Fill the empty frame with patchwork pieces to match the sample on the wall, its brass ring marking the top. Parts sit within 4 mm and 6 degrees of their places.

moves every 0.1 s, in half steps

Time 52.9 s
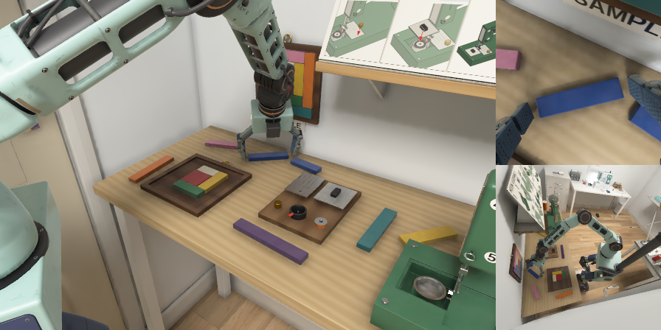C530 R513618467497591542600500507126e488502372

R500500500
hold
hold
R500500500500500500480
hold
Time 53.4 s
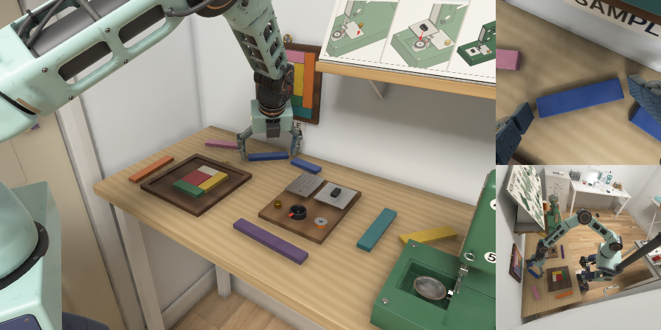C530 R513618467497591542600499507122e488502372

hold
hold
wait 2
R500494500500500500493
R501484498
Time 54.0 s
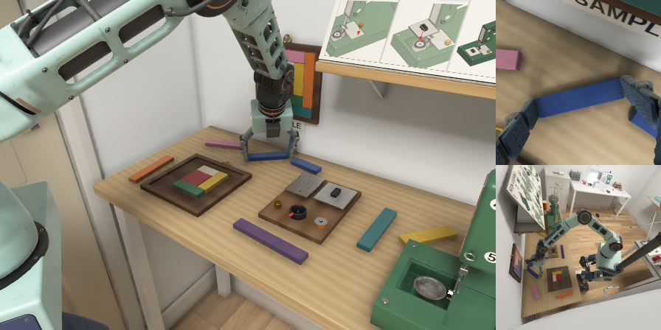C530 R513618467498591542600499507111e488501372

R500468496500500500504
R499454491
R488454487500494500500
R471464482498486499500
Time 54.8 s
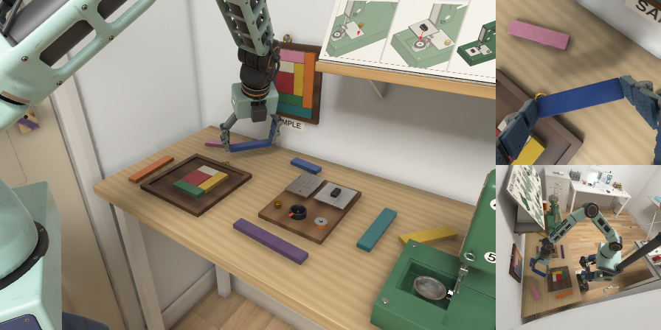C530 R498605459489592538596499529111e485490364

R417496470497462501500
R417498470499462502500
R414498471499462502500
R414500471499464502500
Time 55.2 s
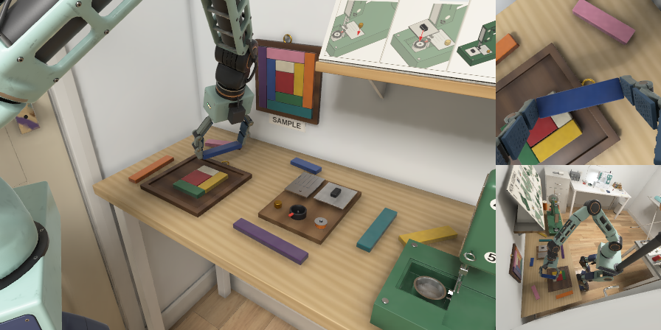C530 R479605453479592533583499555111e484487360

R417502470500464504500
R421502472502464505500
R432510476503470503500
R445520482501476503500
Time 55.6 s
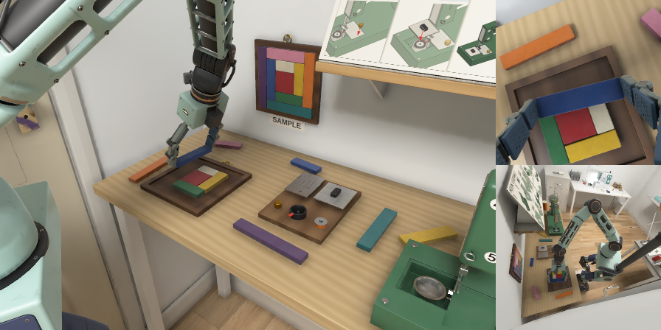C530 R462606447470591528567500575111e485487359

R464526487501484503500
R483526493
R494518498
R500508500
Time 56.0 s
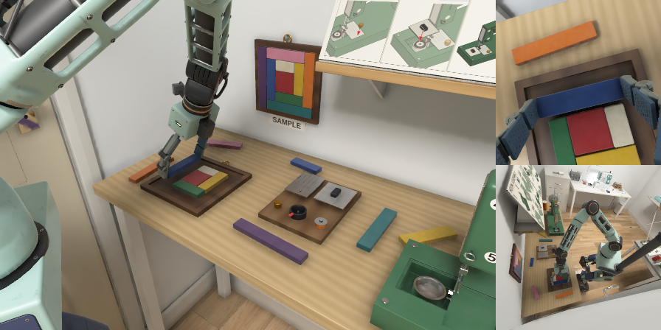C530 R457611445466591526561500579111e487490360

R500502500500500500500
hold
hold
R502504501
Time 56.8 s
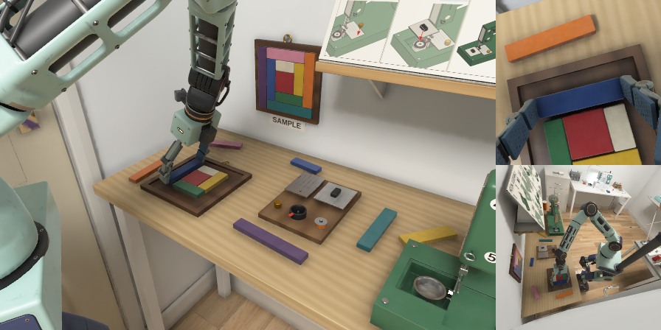C530 R458615445466591526561500579111e488493362

R503510497
R503506497
R506504496
R505504498
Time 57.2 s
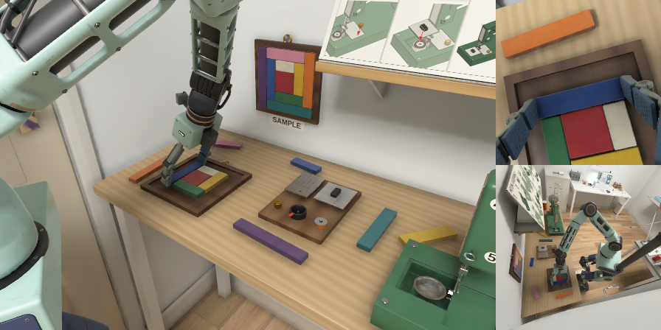C530 R459616444466591526561500579111e488494361

R503506499
hold
hold
R500502500500498500515
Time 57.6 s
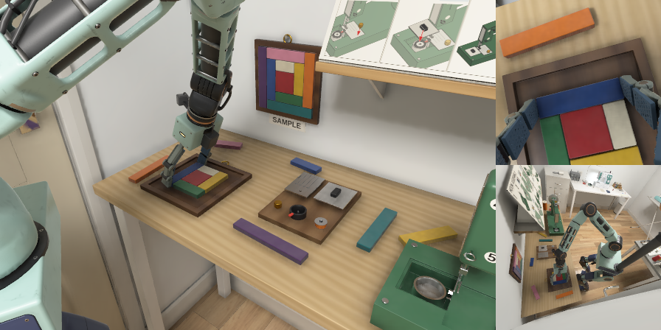C530 R459616444467591526561500579111e489494361

hold
R500502500
hold
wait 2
R500498500
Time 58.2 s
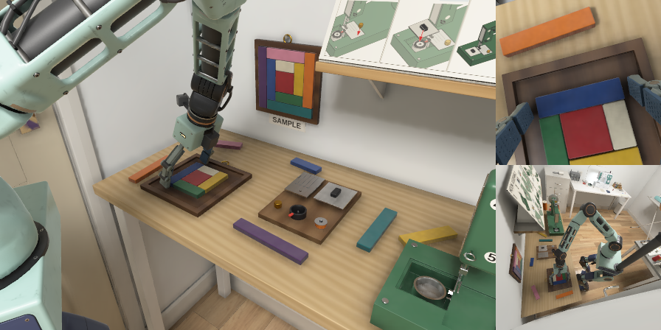C530 R459617444466591526560500580126e489494361

R501488498
R501476498
R503462497499502502500
R508454497
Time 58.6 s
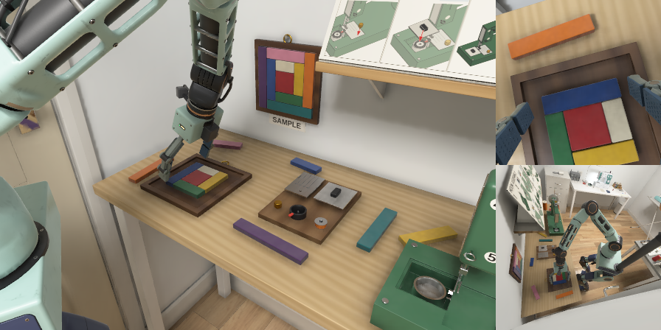C530 R460610444466591526561500579126e488491359

R513460505496508500500e491482490
R513474516492514499500
R514484529487520499500
R519490538484526498500
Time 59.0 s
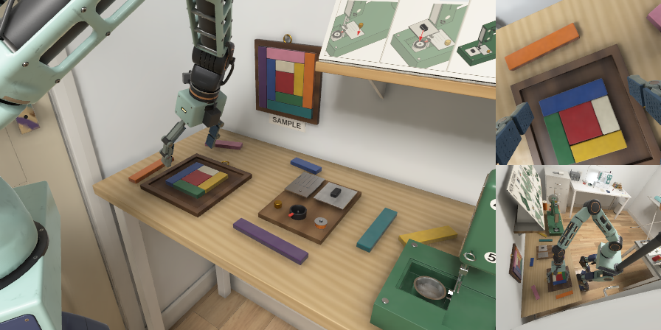C530 R463605448470593523570506571126e485488360

R521494543482532497500
R519496544484532498500
R519496544484532498500
R520498545484534496500
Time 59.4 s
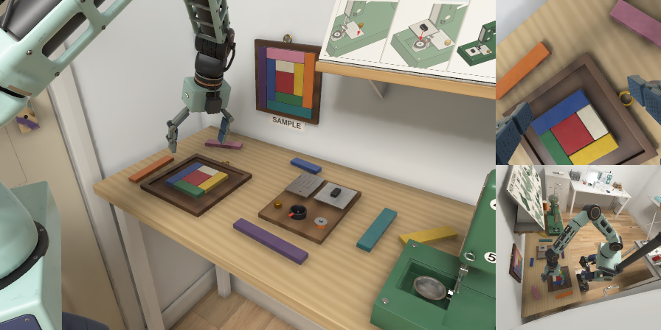C530 R467604458476596517586512550126e478487372

R520498545485534494500
R520498545487534495500
R519500544487534495500
R519500544488534493500
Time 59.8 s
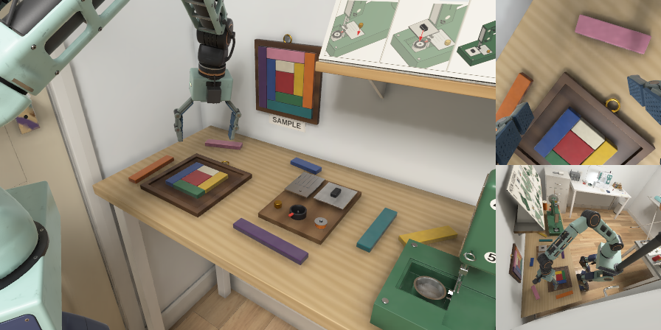C530 R472604467484598512596513524126e472490383

R519500544488534493500
R520500545489534491500
R520500545489534491500
R519502544490532492500
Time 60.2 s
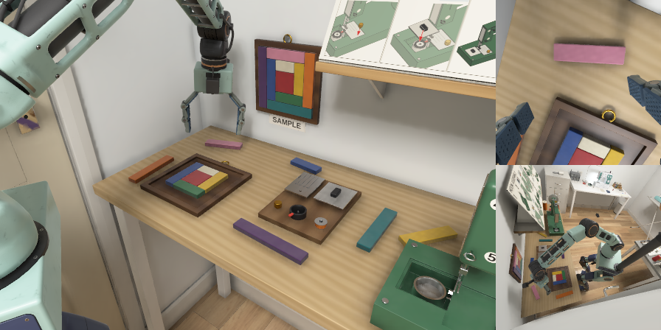C530 R476603477492599506600509498126e465496394

R521504543490532492500
R520506541491532490500
R516508535495528491500
R510512528497520492500
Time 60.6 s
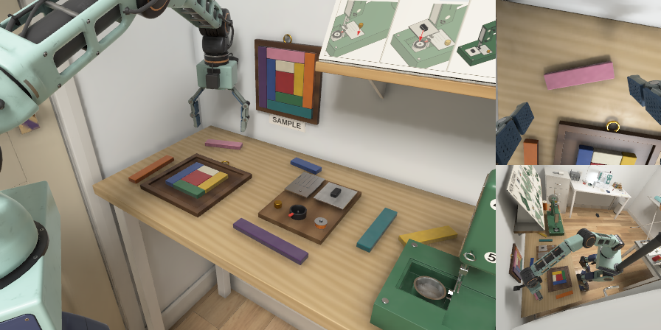C530 R480605486498600501597502475126e459506404

R508516518498514495500
R504518510
R503512503501502498500
hold
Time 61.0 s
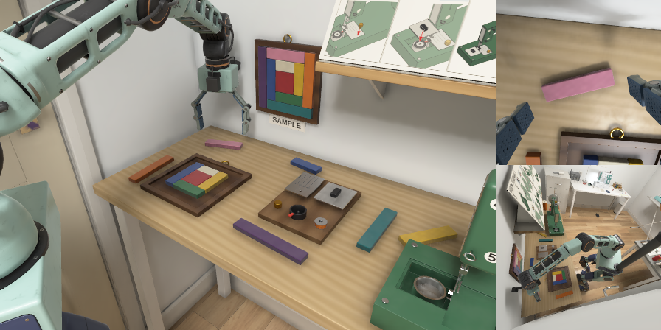C530 R481608488500600500596500470126e458511407

R500500500500500500500
hold
R500500500
R498502499
R499516502
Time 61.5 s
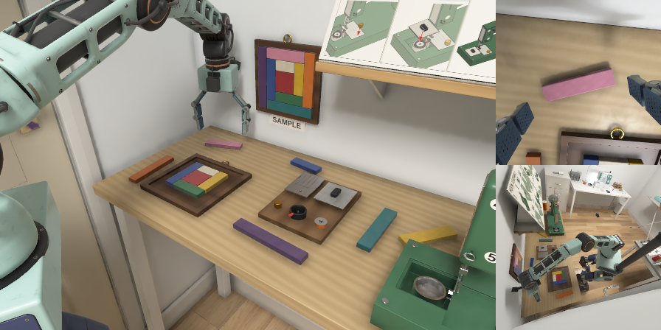C530 R481608487500600500596500471126e458511407

R501530503
R499536502
R500532500
R500526500
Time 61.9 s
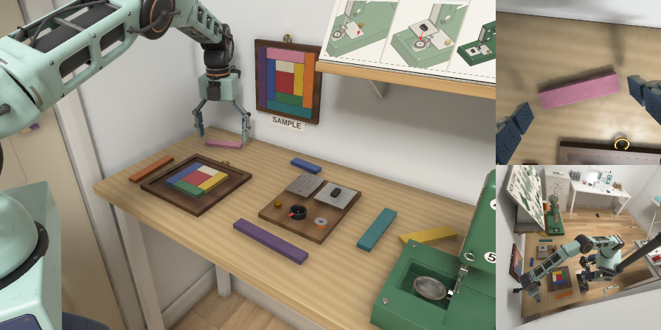C530 R481615488500600500596500471126e458516408

R500518500
R500512500
R500506500
R500502500
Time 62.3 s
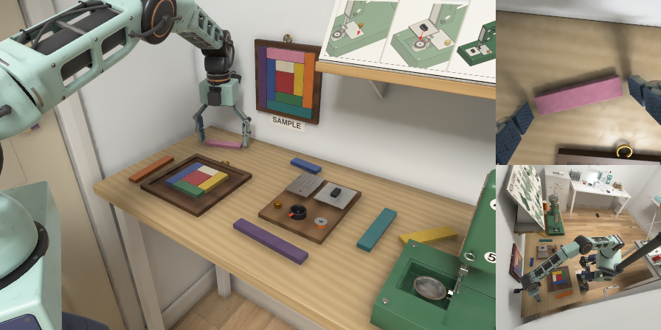C530 R481618488500600500596500471126e458517409

hold
R500500500
hold
R500500500500500500480
hold
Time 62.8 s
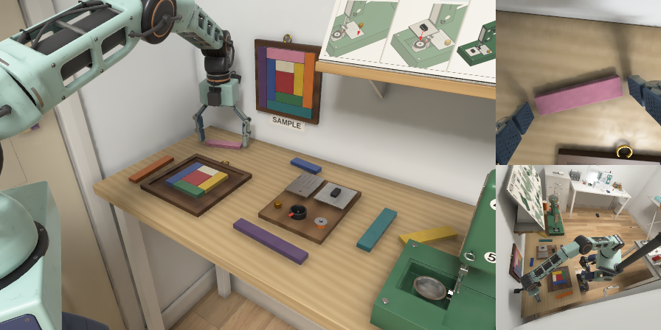C530 R481618488500600500596500471123e458517409

hold
hold
hold
R500490500
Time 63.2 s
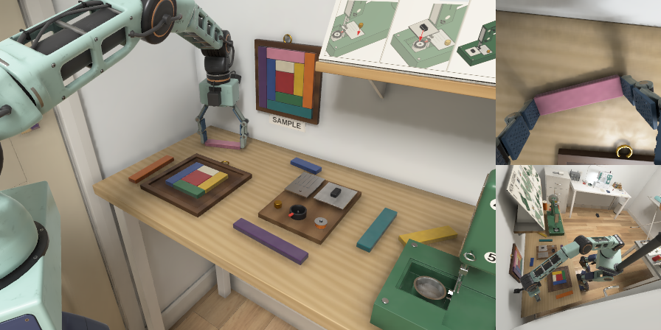C530 R481618488500600500596500471111e458517409

R500478500500500500493
R500462500
R499452497
R500452485500504500500
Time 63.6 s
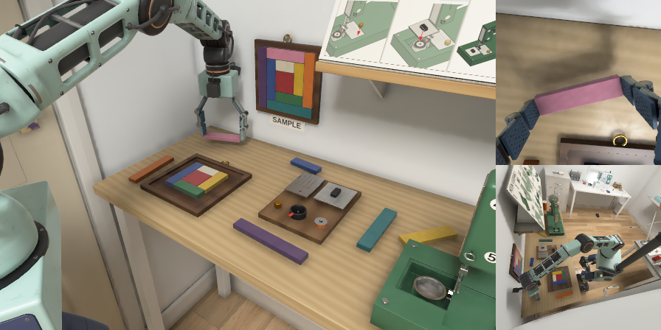C530 R481610488500600500596500471111e458512407

R498466469499510502504
R496480446499516502500
R496490425500522500500
R493494411500526500500
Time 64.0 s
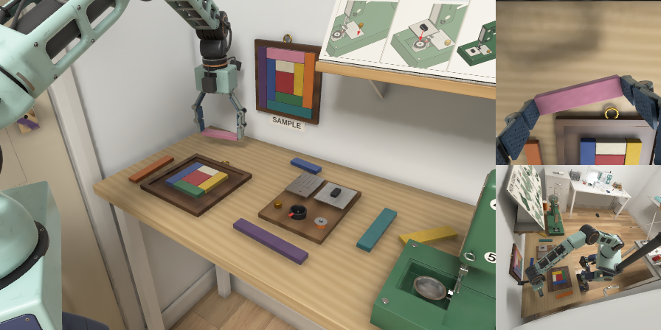C530 R480605476500600501591500459111e459497399

R493498406497528501500e505432446
R493502411497526501500e502444453
R494506426497520501500
R494516446497514501500
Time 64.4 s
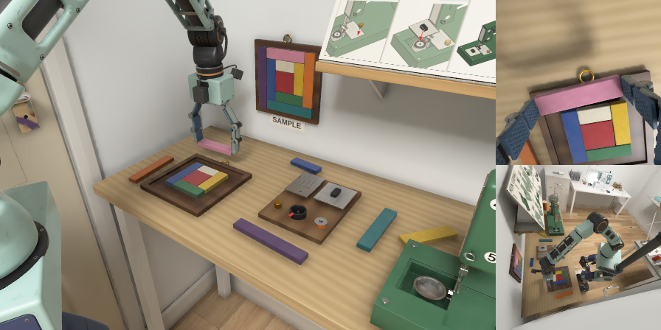C530 R478605458500600501582500443111e458484389

R497526464497510501500
R499526482
R500520494500502500500
R501512498
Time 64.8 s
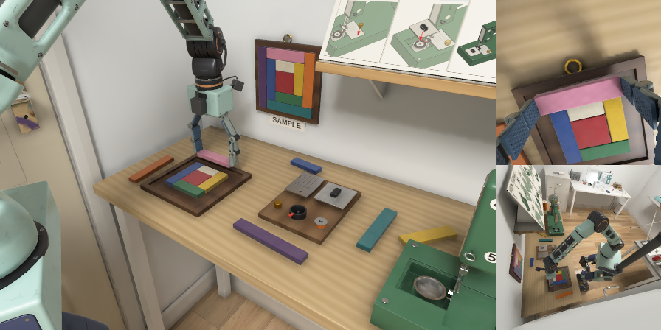C530 R478610453500600500579500439111e459484389

hold
hold
hold
R500504500
R498508499
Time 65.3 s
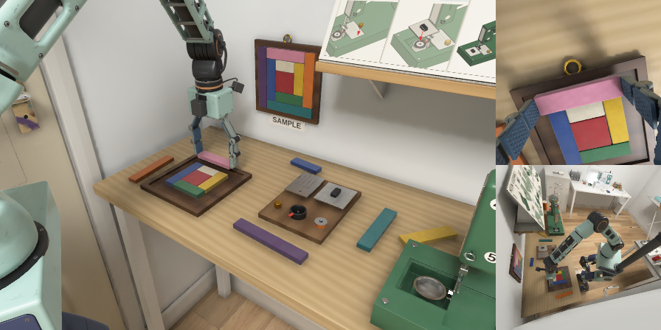C530 R478611453500600500579500439111e459484389

R498512499
R501514498
R499510497
R496506494
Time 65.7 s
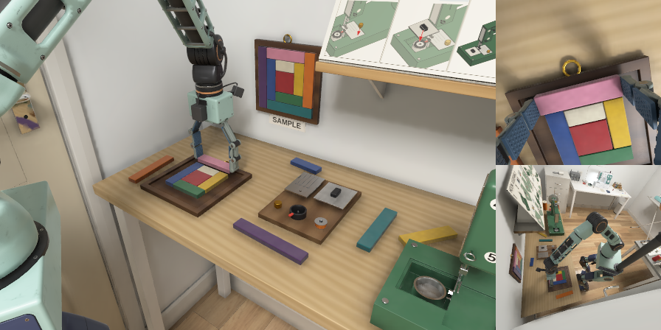C530 R478614452500600500579500439111e459485390

R496502494
R497502497
R498504499
R500506500
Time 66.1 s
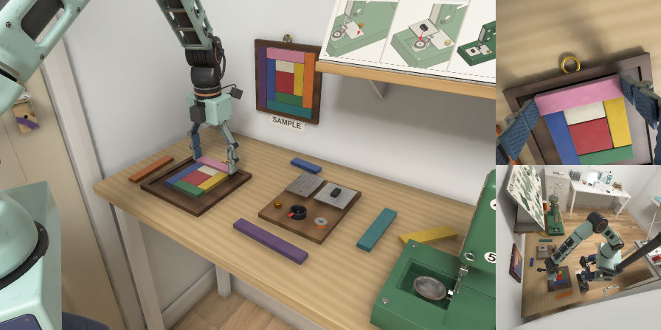C530 R477615451500600500579500439111e459485390

R500508500
R500510500
hold
hold
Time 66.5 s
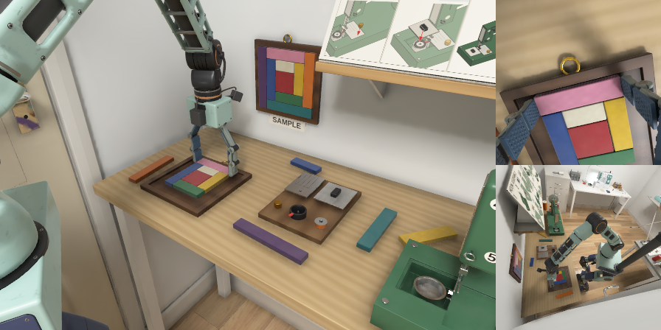C530 R477616451500600500579500439111e459486390

R500502500500500500510
R500502500500500500509
hold
hold
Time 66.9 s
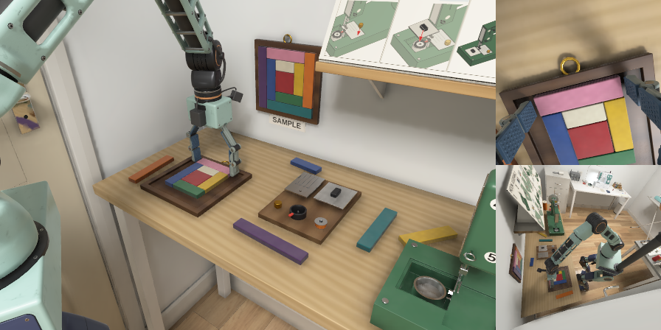C530 R477616451500600500579500439120e459486390

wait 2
R500498500
R500490500
R500478500
R498460499
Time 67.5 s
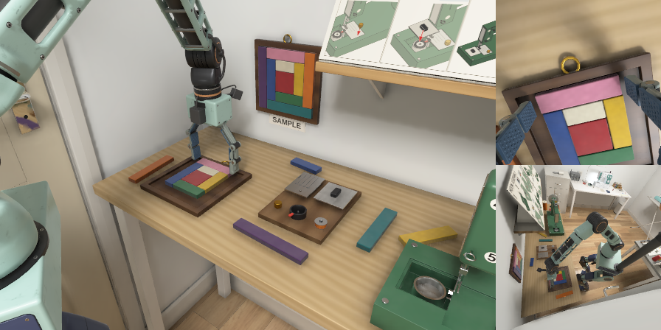C530 R477614451500600500579500439120e459485389

R496450500
R482454501
R464464503
R439476507497496501500
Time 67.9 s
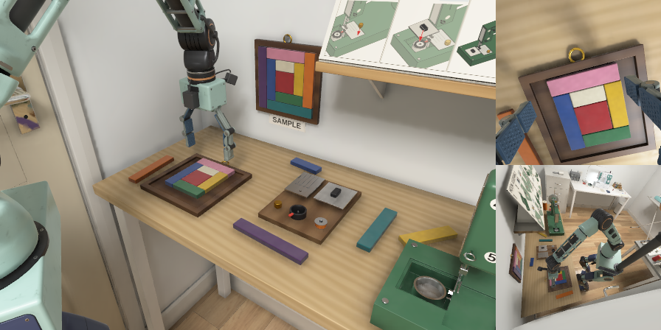C530 R473605452500600500579500439120e455479386

R416484509
R403490510500496500500
R401492509500496500500
R402492507500494500500
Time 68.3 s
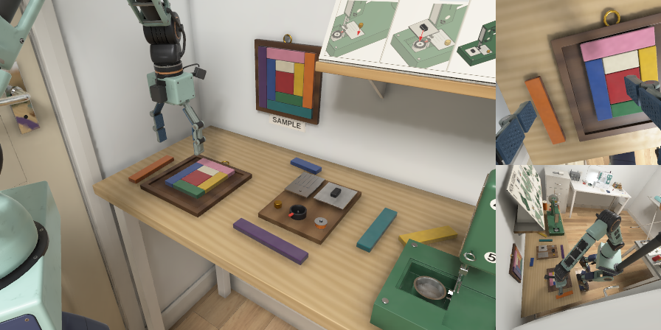C530 R453602454500600500581500442120e446475387

R406496507
R422504507499496502500
R441512506
R469516502
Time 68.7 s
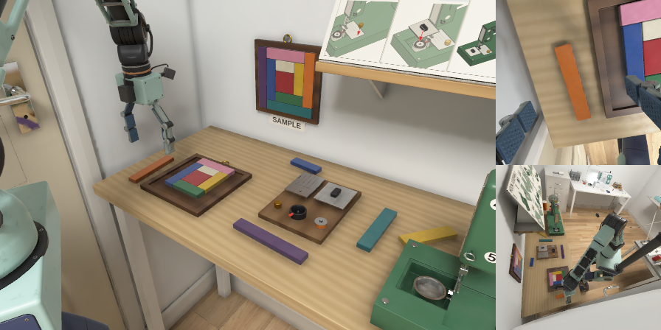C530 R436602455500600499583499444120e438475390

R487516501
R496512500502500501500
hold
hold
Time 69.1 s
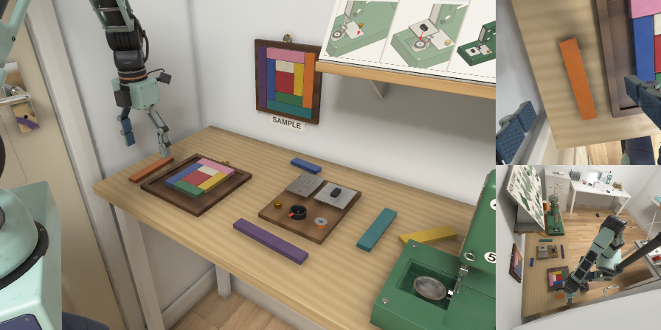C530 R434605455500600500583500444120e437475391

hold
R500500500500498500460
R502500501500498500460
R503500499500500500460
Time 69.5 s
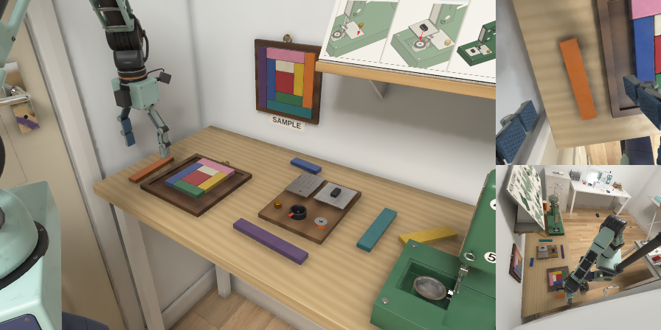C530 R434605455500600500583500445118e438475391

R503502499500500500460
R502504501498500499460
R502508501498500499460
R500518500500500500468
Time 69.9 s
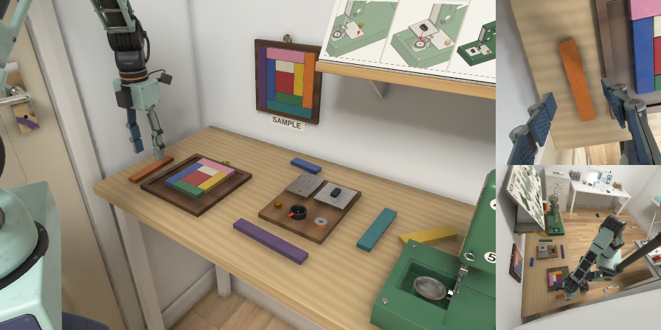C530 R435606456500600499583499445059e438476392

R500526500
R500530500
R500530500
R500526500
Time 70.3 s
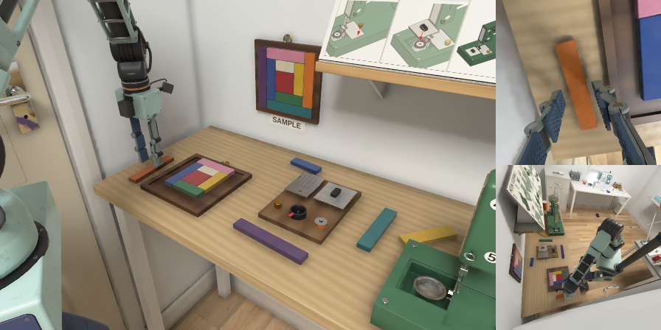C530 R435612456500600500583500445042e438479395

R500518500
R500510500
R500506500
hold
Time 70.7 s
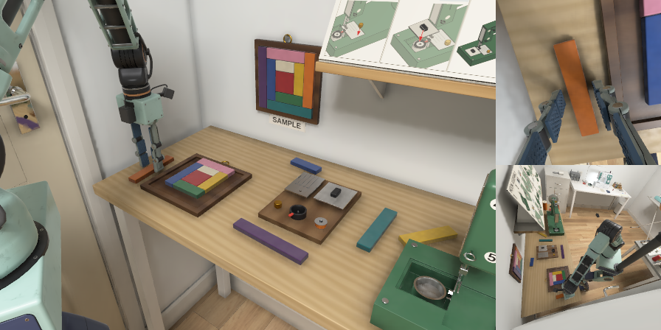C530 R435615456500600500583500445042e438481396

hold
hold
R501500498500500500481
hold
hold
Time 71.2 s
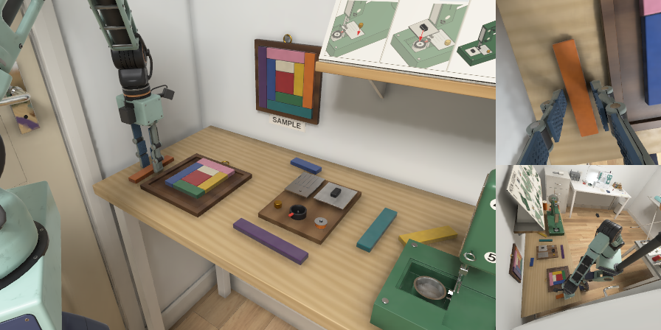C530 R435615455500600500583500445033e438481396

hold
R499500502500500500493
hold
R500494500
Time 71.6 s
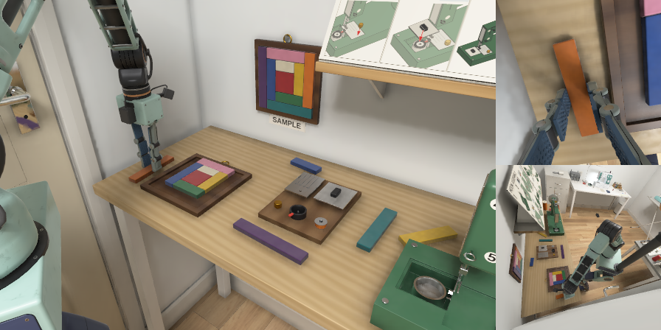C530 R435615456500600500583500445027e438481396

R501484498500500500504
R501468498
R500454500
R510452496
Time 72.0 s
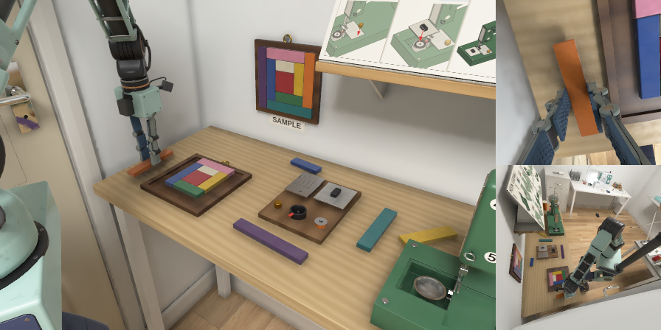C530 R435608455500600500583500445027e438477393

R525462487
R547474474499502502500
R572484462
R588492454500504500500
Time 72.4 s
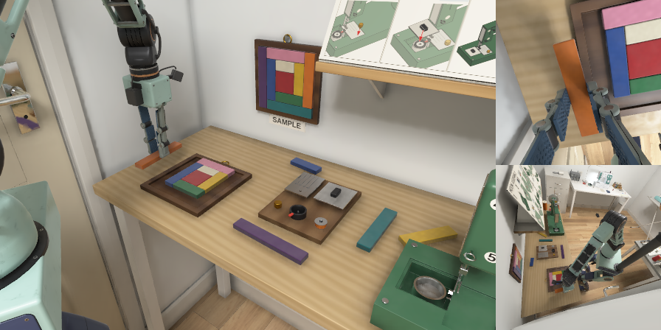C530 R445602450500600500583500444027e442472386

R593496452
R593498452498504499500
R593500452498504499500
R591502451501504498500
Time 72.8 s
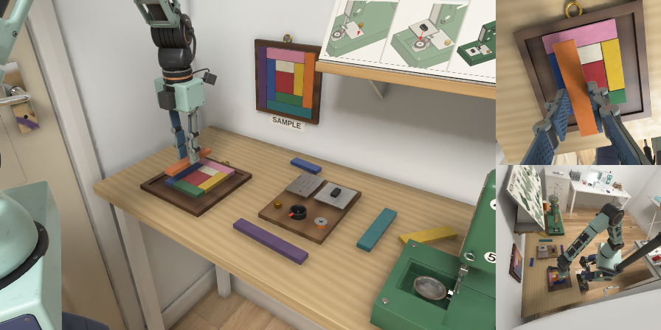C530 R466602439499600500581500441027e450470378

R586504453501504498500
R575510460
R558522470498502499500e535514488
R535528482
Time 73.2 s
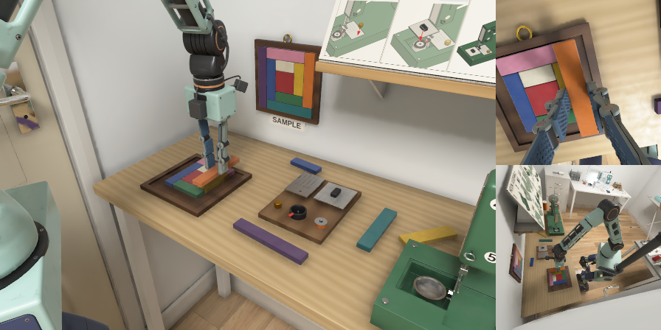C530 R482604430500600500580500440027e458472373

R516526492
R505516498
R500506500
hold
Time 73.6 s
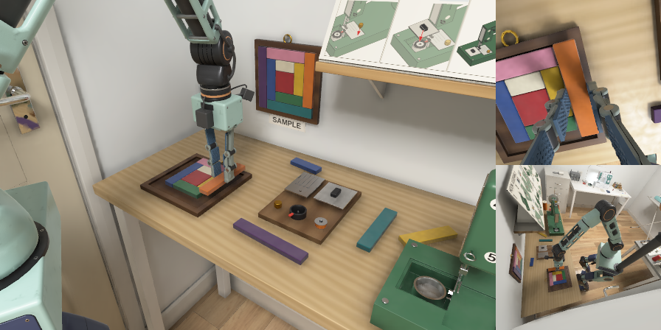C530 R484608429500600500580500440027e460474374

hold
R498506499500502500500
R499512497
R498516499502502501500
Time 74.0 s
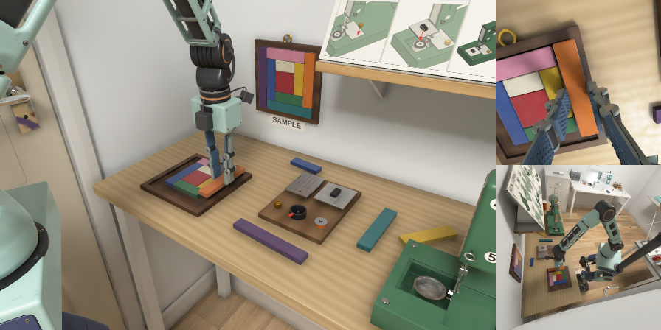C530 R484610429500600500579500439027e460474375

R498514499
R497510501
R496506505
R496502505
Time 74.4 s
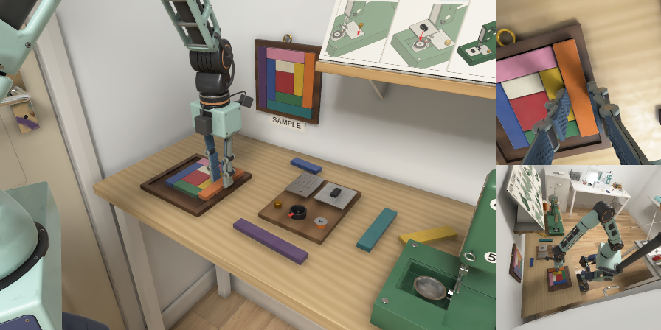C530 R483612429500600500579500438027e461475376

R497502503
R497502501
R497504501
hold
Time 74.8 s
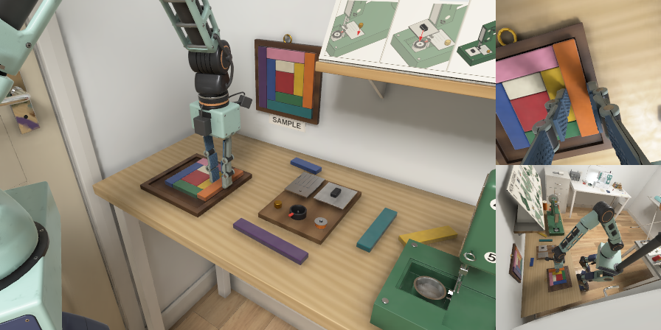C530 R482612430500600500579500438027e461476377

R500502500
hold
hold
R500500500500500500515
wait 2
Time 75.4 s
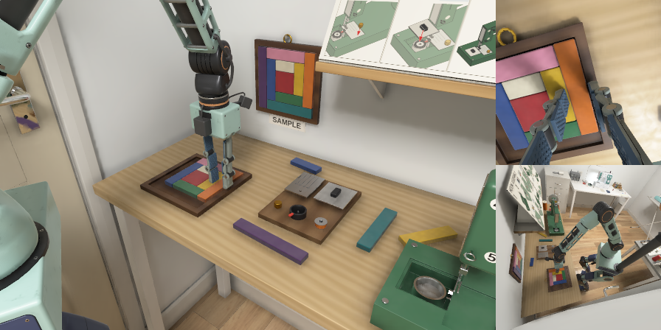C530 R482612430500600501579501438037e461476377

hold
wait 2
R500498500
R500490500
R500478500
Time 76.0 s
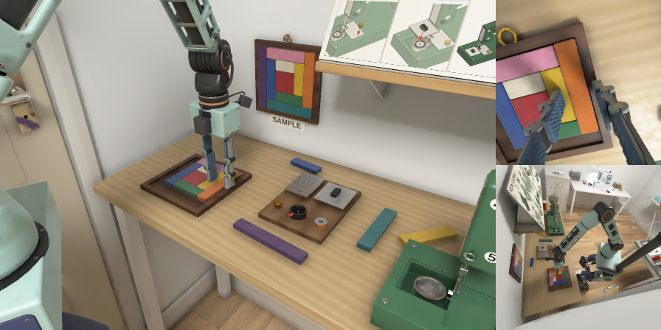C530 R482611430500600501579500438042e460475376

R500464500
R503456497
R517458490
R536468480501500498500
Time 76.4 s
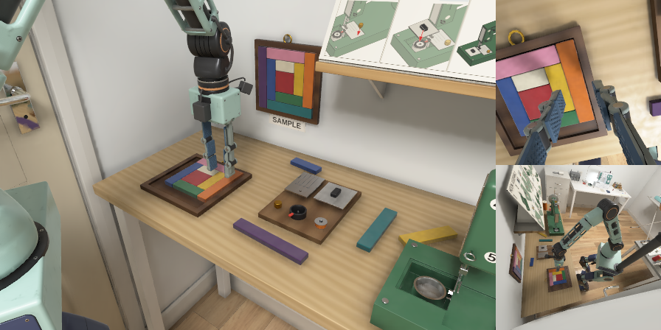C530 R483604429500600501579500438042e458471372

R560480469504502495500
R580488457507502494500
R592494449507500494500
R594498450507500494500
